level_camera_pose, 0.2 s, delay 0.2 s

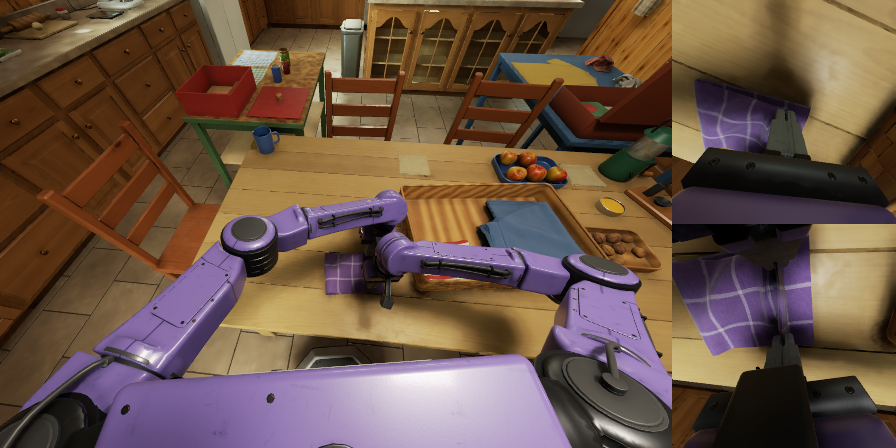R 106 648 234, -14 99 4, 99 13 9, 5. L 106 645 339, -13 99 -7, 99 14 8, 2. Base. Camera 685, 0 82 57, 100 0 0
R527662308486599504599513509005 L527661335487599493599514508002 B500500500

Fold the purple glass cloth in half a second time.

R529665308486599504599513509003 L530665335487599494599514508001
